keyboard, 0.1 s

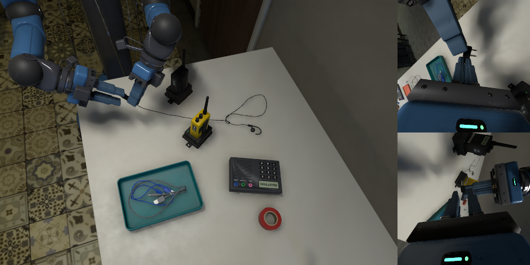R -178 628 443, 87 48 5, 42 -80 42, 22. L -135 640 441, -42 81 -42, 29 55 78, 4. Camera 775, 7 88 47, 100 -8 0

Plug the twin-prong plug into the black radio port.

R> d3 f1 L> x4
